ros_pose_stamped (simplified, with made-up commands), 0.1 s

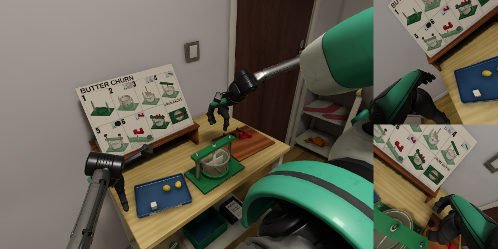R 521 -76 168, 0 0 -100, 100 0 0, 50, tips 14 14 125, 24 79 125, 6 80 126, -10 40 66, -22 39 59. L 491 357 125, 0 0 -100, -100 -1 0, 96, tips 15 12 123, 21 -106 124, 4 -106 125, -13 -107 122, -28 -104 102. Base. Camera 16 407 601, 71 -47 -52, -59 -80 -8
right_pose: {position: {x: 0.5212, y: -0.0762, z: 0.1680}, orientation: {x: -0.706, y: -0.708, z: -0.001, w: 0.002}}
right_gripper: {position: 0.0502}
right_thumb: {thumb_x: 0.0145, thumb_y: 0.0141, thumb_z: 0.1245}
right_index: {index_x: 0.0239, index_y: 0.0790, index_z: 0.1253}
right_middle: {middle_x: 0.0062, middle_y: 0.0796, middle_z: 0.1257}
right_ring: {ring_x: -0.0098, ring_y: 0.0403, ring_z: 0.0658}
right_little: {little_x: -0.0216, little_y: 0.0386, little_z: 0.0595}
left_pose: {position: {x: 0.4909, y: 0.3571, z: 0.1251}, orientation: {x: -0.710, y: 0.704, z: -0.001, w: 0.000}}
left_gripper: {position: 0.0960}
left_thumb: {thumb_x: 0.0151, thumb_y: 0.0120, thumb_z: 0.1231}
left_index: {index_x: 0.0211, index_y: -0.1057, index_z: 0.1242}
left_middle: {middle_x: 0.0040, middle_y: -0.1062, middle_z: 0.1253}
left_ring: {ring_x: -0.0125, ring_y: -0.1069, ring_z: 0.1215}
left_little: {little_x: -0.0281, little_y: -0.1044, little_z: 0.1022}
base: {forward: 0.0000, left: 0.0000, turn_left: 0.000}

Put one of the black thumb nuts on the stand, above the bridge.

right_pose: {position: {x: 0.5459, y: -0.1117, z: 0.1456}, orientation: {x: -0.708, y: -0.706, z: -0.002, w: 0.001}}
right_gripper: {position: 0.0504}
right_thumb: {thumb_x: 0.0145, thumb_y: 0.0142, thumb_z: 0.1245}
right_index: {index_x: 0.0238, index_y: 0.0788, index_z: 0.1252}
right_middle: {middle_x: 0.0062, middle_y: 0.0797, middle_z: 0.1257}
right_ring: {ring_x: -0.0098, ring_y: 0.0402, ring_z: 0.0659}
right_little: {little_x: -0.0213, little_y: 0.0386, little_z: 0.0596}
left_pose: {position: {x: 0.4912, y: 0.3574, z: 0.1249}, orientation: {x: -0.710, y: 0.704, z: -0.001, w: 0.000}}
